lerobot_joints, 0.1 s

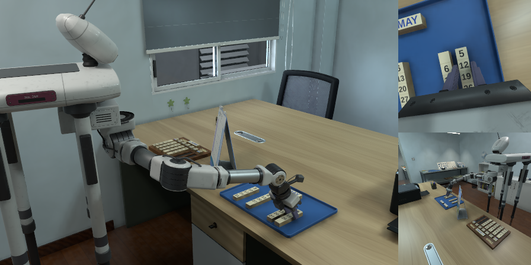R joints 76 90 -101 81 -83 51 -11, 818 -323 777, 46 11 -88, 24 -97 1, 29. Torso joints 571. Base. Camera 64 -1351 1558, 33 88 -34, 93 -36 -3
{"j1.pos": 76.0, "j2.pos": 89.9, "j3.pos": -101.4, "j4.pos": 81.0, "j5.pos": -83.3, "j6.pos": 50.8, "j7.pos": -11.5, "grip.pos": 26, "t1.pos": 570.5, "forward.pos": 0.0, "left.pos": 0.0, "turn_left.pos": 0.0}

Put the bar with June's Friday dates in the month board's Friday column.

{"j1.pos": 76.0, "j2.pos": 89.9, "j3.pos": -101.4, "j4.pos": 81.0, "j5.pos": -83.3, "j6.pos": 50.8, "j7.pos": -11.5, "grip.pos": 16, "t1.pos": 570.6, "forward.pos": 0.0, "left.pos": 0.1, "turn_left.pos": 0.0}
